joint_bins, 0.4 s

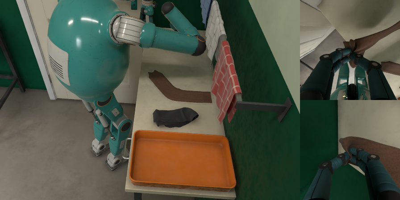R joints 65 44 -56 113 -146 96 99, 529 -144 928, 59 -13 -79, -68 44 -58, 0, tips 0 -8 146, 12 6 147, -12 4 147. L joints 119 42 -111 108 -72 56 -10, 397 53 930, 0 -1 -100, 2 -100 1, 0, tips 0 8 146, 12 -6 146, -12 -6 147. Torso joints 481. Base. Camera -581 -950 1760, 50 48 -72, 72 -69 4

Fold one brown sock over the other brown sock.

127 129 128 129 128 128 128 0 128 128 128 128 128 128 128 128 128 128 128 128 128 128 128 129 0 128 128 128 128 128 128 128 128 128 128 118 116 123
